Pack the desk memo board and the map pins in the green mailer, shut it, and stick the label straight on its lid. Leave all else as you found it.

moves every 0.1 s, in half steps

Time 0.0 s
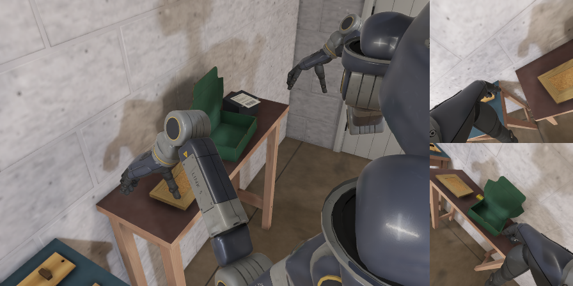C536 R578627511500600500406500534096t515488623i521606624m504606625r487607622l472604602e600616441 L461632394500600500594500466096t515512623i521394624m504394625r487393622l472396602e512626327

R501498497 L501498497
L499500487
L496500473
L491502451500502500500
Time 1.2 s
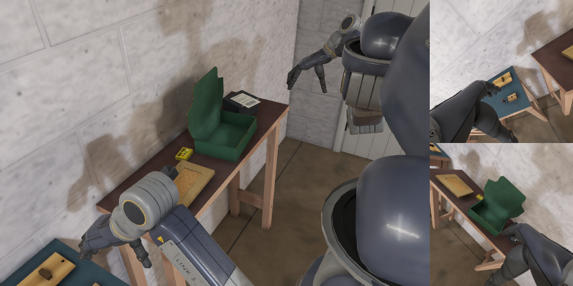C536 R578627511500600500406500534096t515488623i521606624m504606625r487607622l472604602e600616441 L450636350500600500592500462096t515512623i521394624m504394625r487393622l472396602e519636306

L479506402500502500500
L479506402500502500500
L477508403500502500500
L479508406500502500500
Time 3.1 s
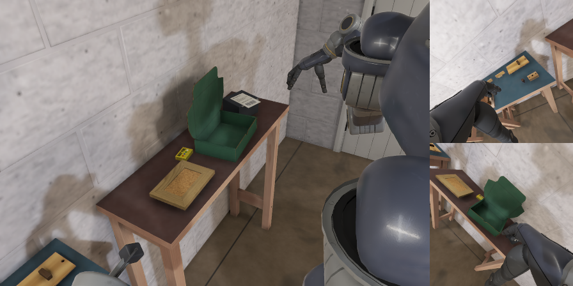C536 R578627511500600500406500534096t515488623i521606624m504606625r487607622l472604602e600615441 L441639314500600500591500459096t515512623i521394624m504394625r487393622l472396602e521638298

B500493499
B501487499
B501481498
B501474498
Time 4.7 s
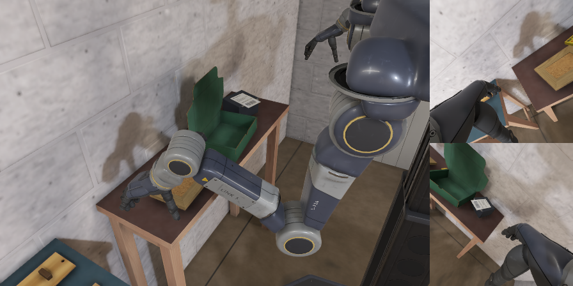C536 R609627580500600500408500538096t515488623i521606624m504606625r487607622l472604602e628615509 L463639390500600500589500455096t515512623i521394624m504394625r487393622l472396602e543638370

B503440495
B502443495
B502445495
B502448495
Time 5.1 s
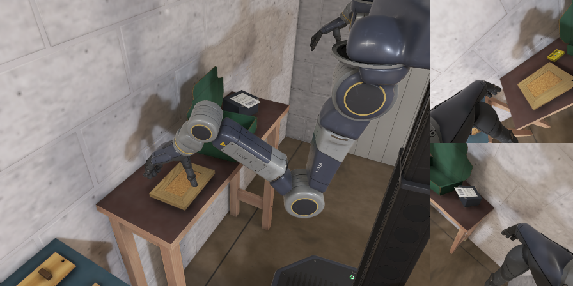C536 R621628605500600500408500540096t515488623i521606624m504606625r487607622l472604602e638616533 L472639416500600500589500454096t515512623i521394624m504394625r487393622l472396602e551638395

B502452496
B502457496
B502462497
B502467497
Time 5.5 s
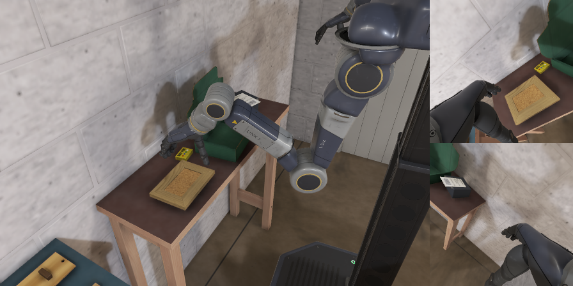C536 R630628623500600500409500541096t515488623i521606624m504606625r487607622l472604602e647616551 L479639437500600500588500453096t515512623i521394624m504394625r487393622l472396602e558638415

B502472498
B501478498
B500485499
B500491499
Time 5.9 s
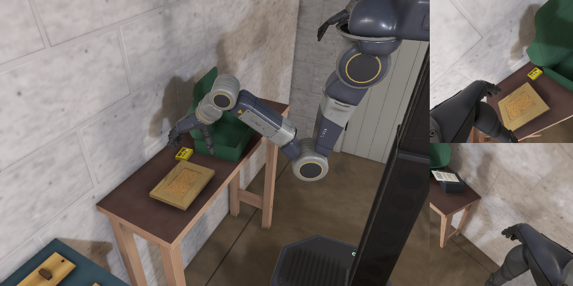C536 R635628633500600500409500541096t515488623i521606624m504606625r487607622l472604602e651616561 L483639447500600500588500452096t515512623i521394624m504394625r487393622l472396602e561638424

hold
hold
hold
hold
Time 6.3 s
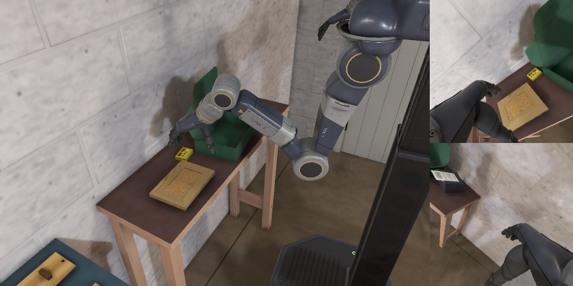C536 R635627632500600500409500541096t515488623i521606624m504606625r487607622l472604602e652616561 L483639447500600500588500452096t515512623i521394624m504394625r487393622l472396602e562638425

hold
hold
R501504497 L501504497
R500514496e500518500 L500518496e500518500
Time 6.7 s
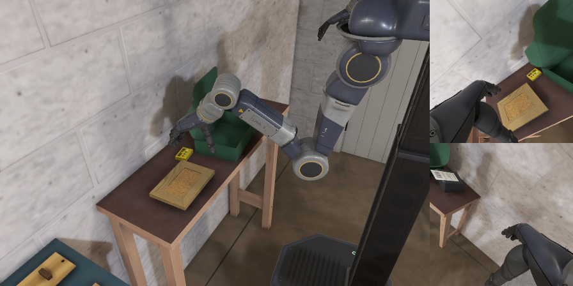C536 R635628633500600500409500541096t515488623i521606624m504606625r487607622l472604602e651616561 L483639448500600500588500452096t515512623i521394624m504394625r487393622l472396602e562638425

R500530496e501534502 L500534496e498536501
R501542497e500544500 L501544497e500544500
R501550497e498546496 L501550497e505544497
R501548497e498544496 L501548497e505542497
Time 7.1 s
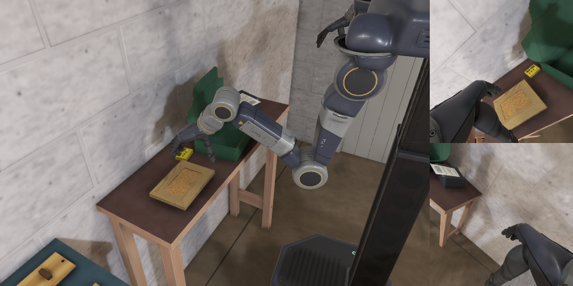C536 R635638633500600500409500541096t515488623i521606624m504606625r487607622l472604602e651625561 L483649447500600500588500452096t515512623i521394624m504394625r487393622l472396602e563647425

R503540497e500540500 L501540497e500540500
R503536497e498540501 L501538497e498540501
R501536497e499540503 L501538497e498540501
R499538498e500540500 L501538497e498540501
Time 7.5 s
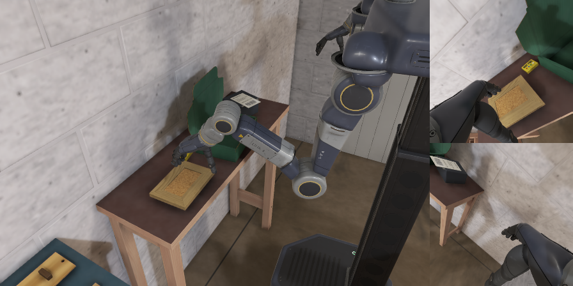C536 R635647633500600500409500541096t515488623i521606624m504606625r487607622l472604602e651634561 L483658447500600500588500452096t515512623i521394624m504394625r487393622l472396602e563656425

R501536497e501538502 L501536497e498540501
R501526497e502536504 L501528497e493538503
R501512497e502522504 L501514497e491524504
hold
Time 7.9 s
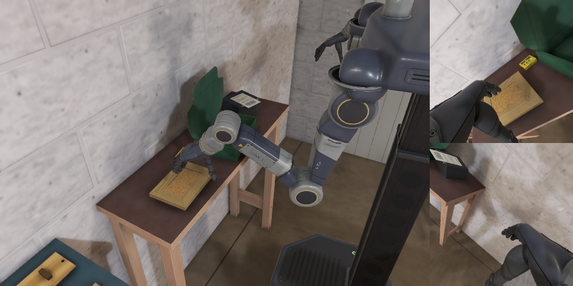C536 R635653633500600500409500541096t515488623i521606624m504606625r487607622l472604602e652641561 L483665447500600500588500452096t515512623i521394624m504394625r487393622l472396602e562663425

hold
hold
hold
hold
Lm500503500
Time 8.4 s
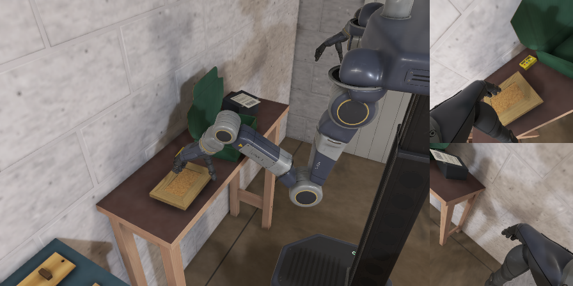C536 R635653633500600500409500541096t515488623i521606624m504606625r487607622l472604602e652641561 L483664447500600500588500452096t515512623i521394624m504394625r487393622l472396602e562663425

Li498500500m500520498r500513502l500503502
Li496500500m500547483r501546492l502524507
Li495500500m502555459r502561468l506556494
Lm502538455r502548450l507560465
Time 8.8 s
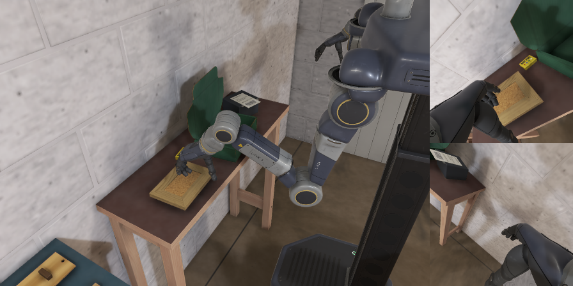C536 R635653633500600500409500541096t515488623i521606624m504606625r487607622l472604602e652641561 L483665447500600500588500452079t515512623i517394624m504442606r488440612l474426609e562663425

Li498500500m502514468r502520459l504536454
Ll501508468
Ll500499486
Lt500499500i500502500r500500494l501499494
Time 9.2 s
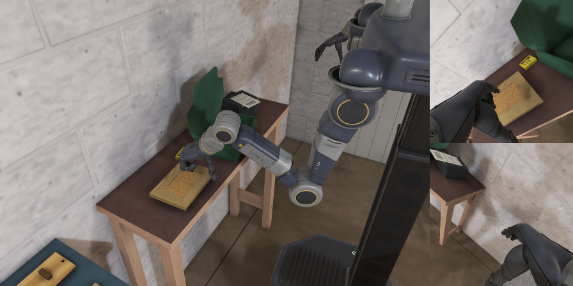C536 R635653633500600500409500541096t515488623i521606624m504606625r487607622l472604602e652641561 L483665447500600500588500452072t515512623i515395624m506456575r490460571l478461563e562663425

R491496491 L500500496t500490501i500510501
R479494479501498502500 L498500492t500486501i500513501
R458492462502498504500 L498502490t500486499i500515494
R440490446503498505500 L497502488t500488493i500514487
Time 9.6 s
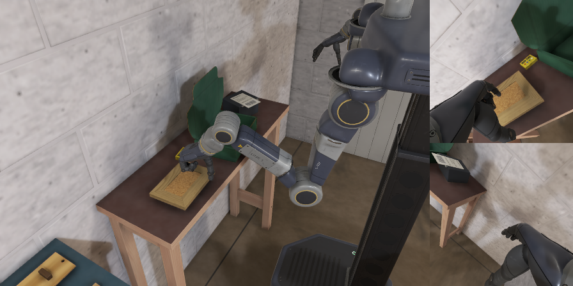C536 R630652629499600500409499541096t515488623i521606624m504606625r487607622l472604602e649644559 L482665447500600500588500452050t515498624i515410624m506456575r490460566l479461559e561663425

R428486439503496505500 Lt500487485i500513484
R421486435501494506500 Lt501490485i500503493
R420486431501496506500 Lt500496491i500503495
R420486431501496506500 Lt499499498i500500499
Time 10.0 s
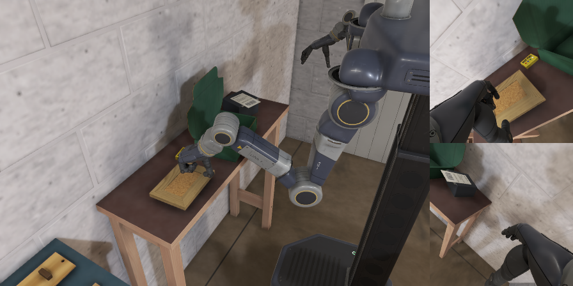C536 R612649615495600502408494538096t515488623i521606624m504606625r487607622l472604602e642652553 L482665446500600500588500452031t516485609i516421610m506456575r490460566l479461559e561663425

R421486433501494506500 Lt499498501i500504499m500500498r500499498l500500499
R421486433502494508500e477520473 Lt500500499i500499500m500501500r500499500l500500501
R420486431502496508500 Lt500498499i500502499m500500499r500500499l500501500
R420486431501496506500 Lt501496499i501504499m500500497r500500498l500500498
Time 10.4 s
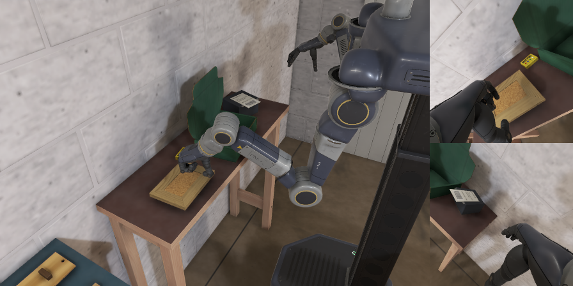C536 R593646601490599503407489534096t515488623i521606624m504606625r487607622l472604602e636657546 L482665446500600500588500452029t515484608i516423609m506457574r490460566l479461559e561663425

R421486433501496506500 Lt501494499i501506498m500500497r500500497l501500497
R421486433503496507500 Lt501501499i500498500m500500502r500500501l500500501
R421486433503496507500 Lt500503499i499496500m500500503l500500502
R421486433501496506500
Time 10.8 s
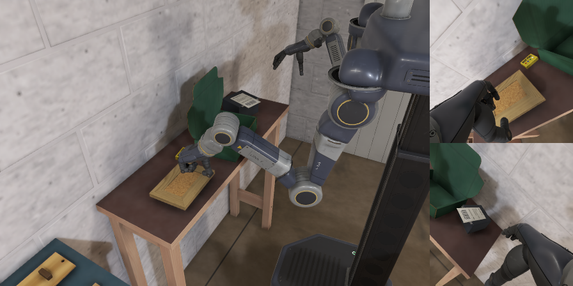C536 R575644586485599505406484531096t515488623i521606624m504606625r487607622l472604602e630660542 L482665446500600500588500452027t516482607i516424608m506457574r490460565l479461559e561663425

R421486433501494506500 Lr500500501
R421486433502494508500e482502499
R419486434502496508500e482500504
R421486433503496507500
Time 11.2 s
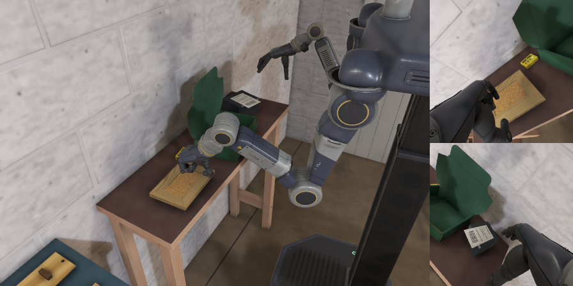C536 R556641572480598505406480528096t515488623i521606624m504606625r487607622l472604602e625660542 L482665446500600500588500452029t516483607i516423608m506456574r490460566l479461559e561663425

R424486436503496507500
R428488439501496506500
R442490452501496506500
R461492467
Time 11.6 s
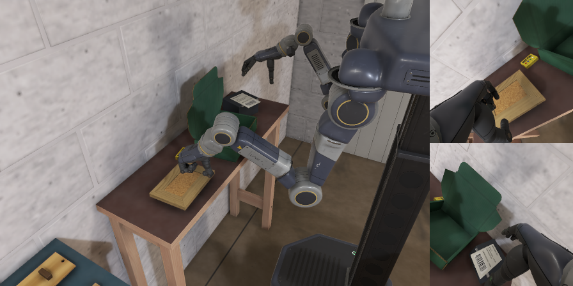C536 R539638559476597506406475524096t515488623i521606624m504606625r487607622l472604602e618659545 L482665446500600500588500452029t516483607i516423608m506456574r490460566l479461559e561663425

R481494482
hold
R502500499
hold
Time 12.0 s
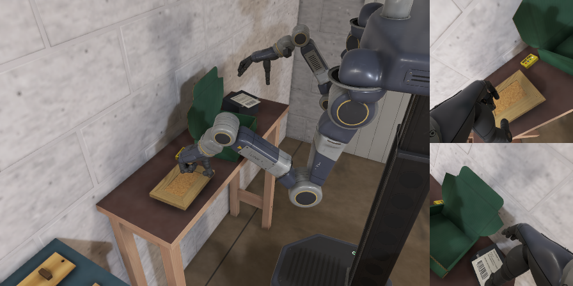C536 R536638557475597506406474524096t515488623i521606624m504606625r487607622l472604602e617658546 L482665446500600500588500452029t516483607i516423608m506456574r490460566l479461559e561663425

hold
hold
R504498498
hold
R504498498
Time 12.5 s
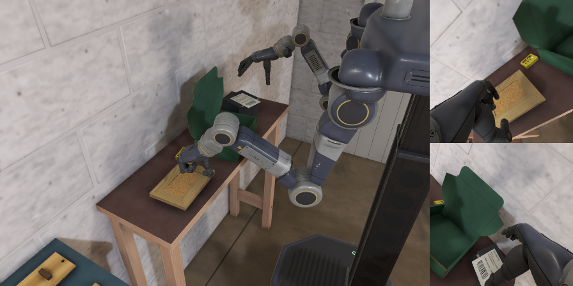C536 R537637557475597506406474524096t515488623i521606624m504606625r487607622l472604602e617659546 L482665446500600500588500452029t516483607i516423608m506456574r490460566l479461559e561663425

hold
hold
L502508499
L500520500
L496536502501500502500
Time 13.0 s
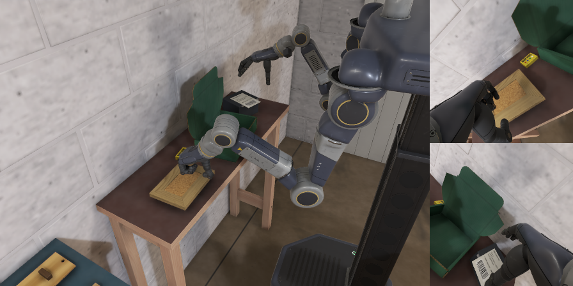C536 R537637557475597506406474524096t515488623i521606624m504606625r487607622l472604602e617659546 L482667446500600500588500452029t516483607i516423608m506456574r490460566l479461559e563664425

L495546504502500504500
L497546503
L499540503502500504500
L500532500
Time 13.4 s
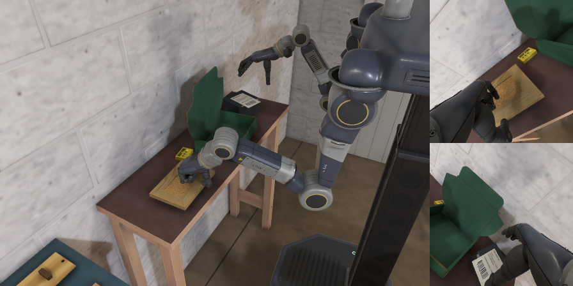C536 R537637557475597506406474524096t515488623i521606624m504606625r487607622l472604602e617659546 L481677447498600501588502452029t516484607i516423608m506456574r490460566l479461559e569665423

L502524499t500496500i500504500
L502516499501500502500t501495500i501505500
L502508499i501505500
Lt501497500i501505500
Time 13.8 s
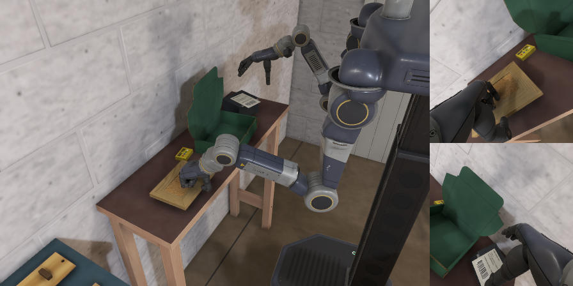C536 R537637557475597506406474524096t515488623i521606624m504606625r487607622l472604602e617659546 L480681447497600502588504452022t517479607i517427607m506456574r490460566l479461559e572665422

L502502499i500505500
Lt499503499i500505500
Lt499503500i500505501
Li500504501
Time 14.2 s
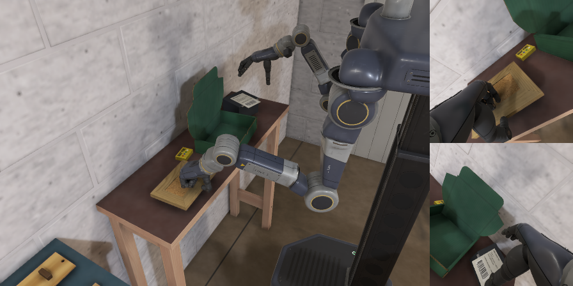C536 R537637557475597506406474524096t515488623i521606624m504606625r487607622l472604602e617659546 L480681447497600502588504452021t516480606i517433607m506456574r490460566l479461559e572665422

Li501504501
Li500505500
hold
Li500505501
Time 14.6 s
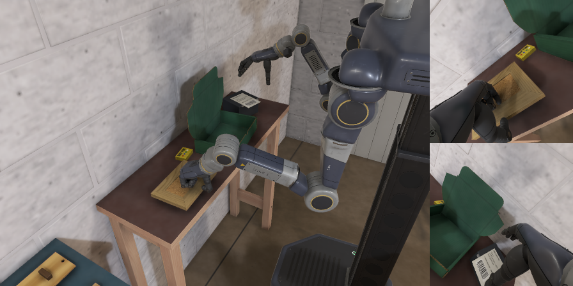C536 R537637557475597506406474524096t515488623i521606624m504606625r487607622l472604602e617659546 L480681447497600502588504452020t516482607i518438608m506456574r490460566l479461559e572665422

Lt500496499i500502499
Lt501491498i501506497m500500497r500500498l500500498
Lt501486496i502510494r500500497l501500497
Li503513494m500500497r500500497
L501500497i503514493m500500497r500500497l501499497
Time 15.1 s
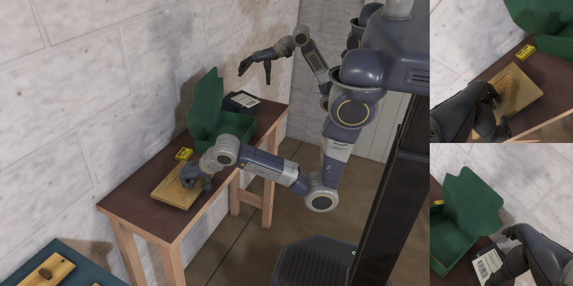C536 R537637557475597506406474524096t515488623i521606624m504606625r487607622l472604602e617659546 L481681447497600502588504452017t517478608i518435608m506456571r490460563l479461557e572665422

L504494498m500500497r500500497
L505484497m500500497r500500497l500500498
L505470497500502500500i501515492m500500497r500500497l500500498
L505454497499502498500
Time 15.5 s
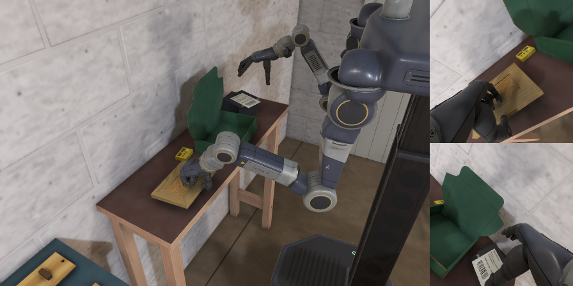C536 R537638557475597506406475524096t515488623i521606624m504606625r487607622l472604602e617659546 L481678446498600501587503452016t517477608i518434610m506456567r490460560l479460554e571665422

L506442499498500496500t499492496i503516491m500500497r500499497l500499498
L509436505497500495500
L517436512497498495500
L532444527497498493500i502517490m500499498r499499499l500499499
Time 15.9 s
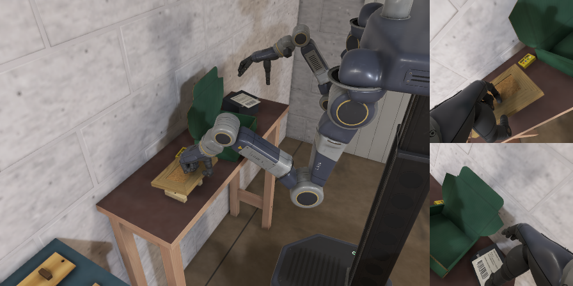C536 R537637557475597506406474524096t515488623i521606624m504606625r487607622l472604602e617659546 L484665447502600499588498452016t517477607i519434610m506456564r490459557l478459552e562663425

L547456540497498493500
L550468552497496495500
L549480563498496496500i504516490r500498499
L543490573499498498500
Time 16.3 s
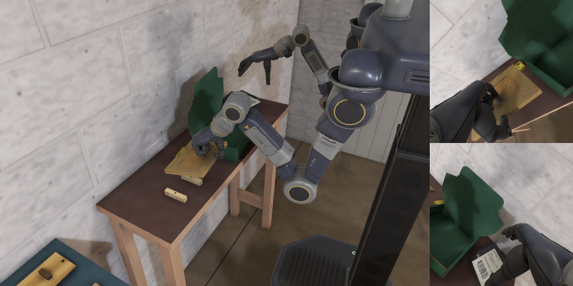C536 R537637557475597506406474524096t515488623i521606624m504606625r487607622l472604602e617659546 L494658459506600497589493454017t518477608i517434610m506455563r490458556l478458551e560663429

L539496579499498498500
L535498581i501517489
L535498581500498500500
L537498580
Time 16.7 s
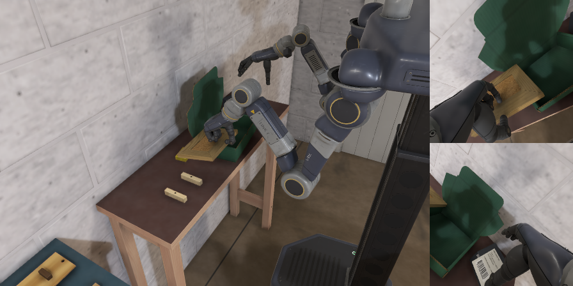C536 R537638557475597506406475524096t515488623i521606624m504606625r487607622l472604602e617659546 L502658477507600496589491456017t517476608i518434610m506455563r490457556l478458551e560662433

L537500580502498499500
L535498581502498499500
L535498581500498500500
L534500579500498500500
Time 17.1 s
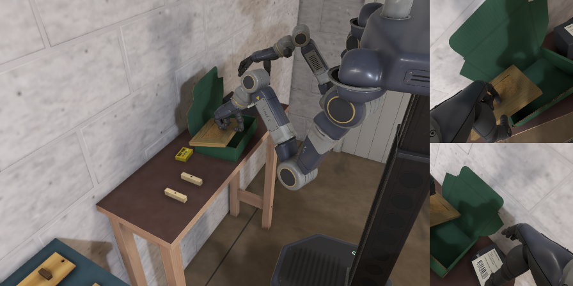C536 R537637557475597506406474524096t515488623i521606624m504606625r487607622l472604602e617659546 L511658495508600496590491457017t517477608i517434610m506455563r490457556l478458551e558660440

L533500577501498497500
L531504572501498497500
L527508563499498498500
L520510548498500496500
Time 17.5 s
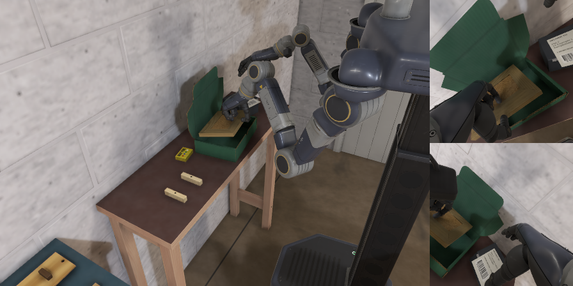C536 R537638557475597506406474524096t515488623i521606624m504606625r487607622l472604602e617659546 L518660512511599495590488459017t517477608i517434610m506455563r490457556l478458551e557656448

L513510529
L506504513502500499500
hold
Lt498492496
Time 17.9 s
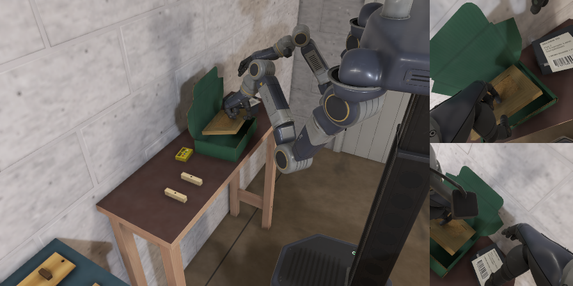C536 R537638557475597506406474524096t515488623i521606624m504606625r487607622l472604602e617659546 L519661516513599494590486459017t517477608i517434610m506455563r490457556l478458551e557655450

hold
hold
hold
L501506497500500500500
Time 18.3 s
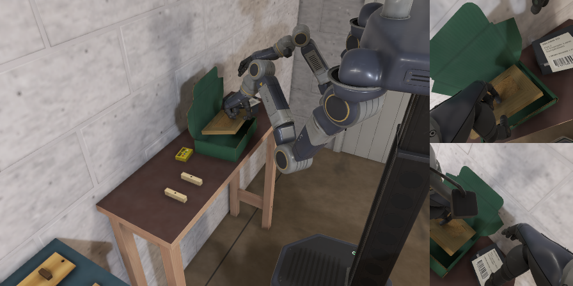C536 R537638557475597506406474524096t515488623i521606624m504606625r487607622l472604602e617659546 L519661516513599495590486459017t516477608i517434610m506455563r490457556l478458551e557655450

L499514498499502498500
L497526497498504496500
L497536497498506496500
L495538498498506496500
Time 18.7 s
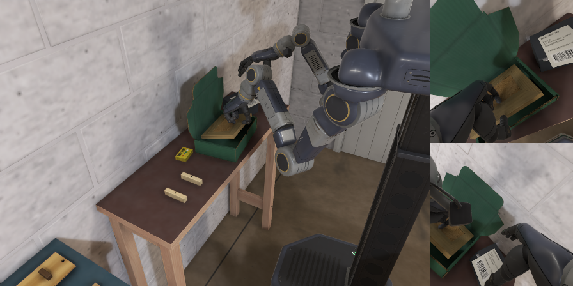C536 R537638557475597506406474524096t515488623i521606624m504606625r487607622l472604602e617659546 L519667516515599493588483456017t516477608i517434610m506455563r490457556l478458551e558656448

L495536498498504496500
L493530499
L494526501501502502500
L496522500
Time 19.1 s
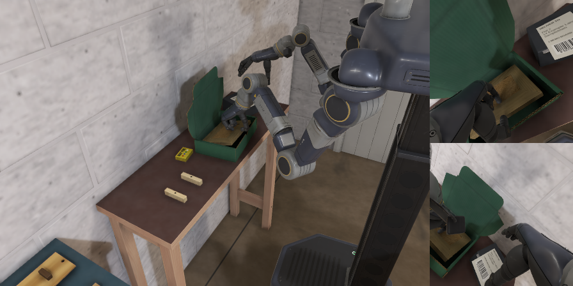C536 R537638557475597506406474524096t515488623i521606624m504606625r487607622l472604602e617659546 L517675516517598491587481455017t516477608i517434610m506455563r490457556l478458551e559658446

L497518499
L497514499502500504500
L497512499
L499508498502500504500
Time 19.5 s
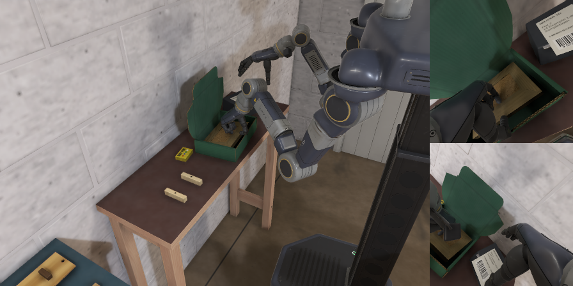C536 R537637557475597506406474524096t515488623i521606624m504606625r487607622l472604602e617659546 L516679517515598492587483454017t517477608i517435609m506455563r490457556l478458551e560658444

L501506497501500502500t498493497i502513493
L501502497t499498499i501504498
L499500498t500501499i500499500
Lt500502499i500497500
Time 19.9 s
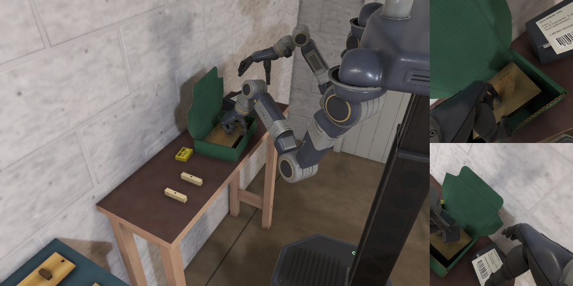C536 R537638557475597506406474524096t515488623i521606624m504606625r487607622l472604602e617659546 L516680517515599492587483454018t517478609i518435609m506455563r490457556l478458551e560659444

L498498496t499504499i499496500
Lt499504500i499495500
Lt499504500
hold
